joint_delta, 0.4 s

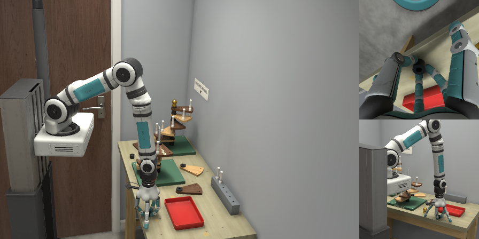R joints 18 51 120 -7 8 -27, 443 -130 -3, 1 -2 -100, 97 26 0, 24, tips 0 -19 147, 90 -29 145, 12 16 147, -12 17 147, -100 -33 140. Torso joints 799. Base. Camera 409 -1472 1017, 10 92 -38, 99 -8 7

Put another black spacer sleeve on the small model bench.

R500501500497499502519t500489499i513496492m506509500r494507500l492498494 B500500500
